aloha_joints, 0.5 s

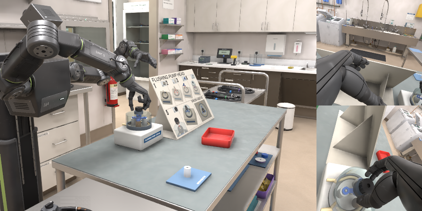R joints 128 22 -125 103 99 -36 39, 521 3 1053, -2 -1 -100, 77 64 -2, 41, tips 12 13 105, 20 66 105, 5 66 106, -8 33 52, -18 33 47. L joints 8 75 28 122 95 -62 59, 455 301 1199, 26 -75 -61, -96 -22 -14, 81, tips 13 10 103, 18 -89 104, 3 -89 105, -11 -90 102, -24 -88 86. Torso joints 702. Base. Camera 898 -1101 1345, -25 94 -24, 97 26 1
[0.143, 1.312, 0.490, 2.126, 1.665, -1.087, 1.036, 1.00, 0.013, 0.010, 0.103, 0.018, -0.089, 0.104, 0.003, -0.089, 0.105, -0.011, -0.090, 0.102, -0.024, -0.088, 0.086, 2.241, 0.384, -2.186, 1.805, 1.736, -0.621, 0.683, 0.51, 0.012, 0.013, 0.105, 0.020, 0.066, 0.105, 0.005, 0.066, 0.106, -0.008, 0.033, 0.052, -0.018, 0.033, 0.047, 0.702, 0.000, 0.000, 0.000]

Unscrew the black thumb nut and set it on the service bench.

[0.141, 1.308, 0.491, 2.127, 1.662, -1.088, 1.036, 1.00, 0.013, 0.010, 0.103, 0.018, -0.089, 0.104, 0.003, -0.089, 0.105, -0.011, -0.090, 0.102, -0.024, -0.088, 0.086, 2.291, 0.041, -2.188, 1.676, 1.666, -1.264, 2.002, 0.45, 0.012, 0.016, 0.105, 0.020, 0.061, 0.105, 0.005, 0.062, 0.106, -0.008, 0.033, 0.055, -0.018, 0.033, 0.049, 0.704, 0.000, 0.000, 0.000]
